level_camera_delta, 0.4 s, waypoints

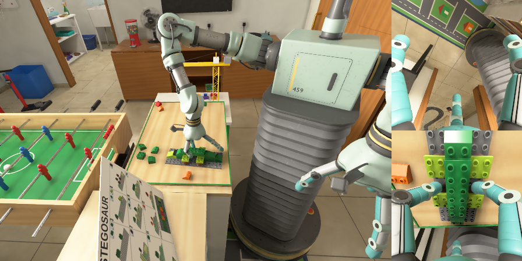R -28 646 666, 2 100 -4, 63 2 77, 105, tips 0 -34 146, 29 17 147, -98 57 126. L 270 368 221, 0 100 0, -84 0 54, 142, tips 0 82 147, 71 -41 147, -71 -41 147. Base. Camera 708, -3 62 78, 100 5 0

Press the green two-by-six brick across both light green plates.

R499480501500500500501t500500500i500500499m500500500 L500500500 B500500500
